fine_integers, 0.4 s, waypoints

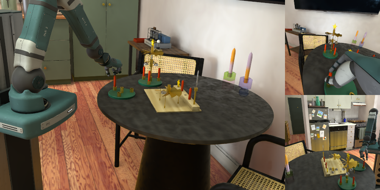R 131 521 855, -33 43 -84, 70 71 8, 8, tips 16 29 124, 16 61 124, 7 44 74. Base. Camera 781 -767 1296, -32 88 -36, 93 36 5
13099,52095,85539,-9711,-24286,-3938,817,1563,2910,12439,1649,6050,12441,653,4404,7427,0,0,0

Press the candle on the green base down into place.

12886,51837,85555,-9936,-24361,-3233,1948,1599,2887,12441,880,8118,12669,650,4402,7436,29,0,1
